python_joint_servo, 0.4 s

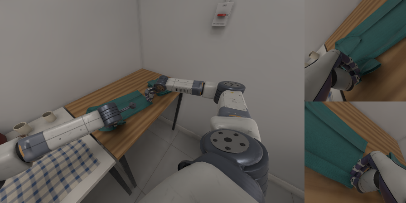R joints 62 75 -70 98 63 -50 32, 576 -435 31, 2 0 -100, 100 -3 2, 0, tips 16 43 122, 21 57 125, 4 57 124, -12 54 122, -28 56 109. L joints 83 1 -92 96 43 -89 91, 514 -130 62, 4 0 -100, -100 7 -4, 0, tips 16 -45 121, 21 -58 125, 4 -55 124, -12 -53 122, -28 -56 110. Torso joints 625. Base. Head -41 40. Camera 113 -56 527, 57 -50 -64, -66 -75 0
right.servo_j([1.083, 1.312, -1.230, 1.716, 1.093, -0.866, 0.564])
right.gripper.move(0.000)
right.move_thumb(0.016, 0.043, 0.122)
right.move_index(0.021, 0.057, 0.125)
right.move_middle(0.004, 0.057, 0.124)
right.move_ring(-0.012, 0.054, 0.122)
right.move_little(-0.028, 0.056, 0.109)
left.servo_j([1.445, 0.026, -1.603, 1.668, 0.757, -1.555, 1.591])
left.gripper.move(0.000)
left.move_thumb(0.016, -0.045, 0.121)
left.move_index(0.021, -0.058, 0.125)
left.move_middle(0.004, -0.055, 0.124)
left.move_ring(-0.012, -0.053, 0.122)
left.move_little(-0.028, -0.056, 0.110)
torso.move(0.625)
base.move(0.000, 0.000, 0.000)
head.move(-0.722, 0.701)

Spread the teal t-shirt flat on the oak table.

right.servo_j([1.117, 1.287, -1.212, 1.683, 1.121, -0.909, 0.528])
right.move_thumb(0.017, 0.051, 0.119)
right.move_index(0.020, 0.050, 0.122)
right.move_middle(0.004, 0.054, 0.123)
right.move_ring(-0.012, 0.053, 0.122)
right.move_little(-0.028, 0.055, 0.109)
left.servo_j([1.505, 0.019, -1.546, 1.566, 0.823, -1.527, 1.484])
left.move_thumb(0.017, -0.053, 0.118)
left.move_index(0.021, -0.051, 0.123)
left.move_ring(-0.012, -0.054, 0.122)
left.move_little(-0.027, -0.056, 0.110)
torso.move(0.624)
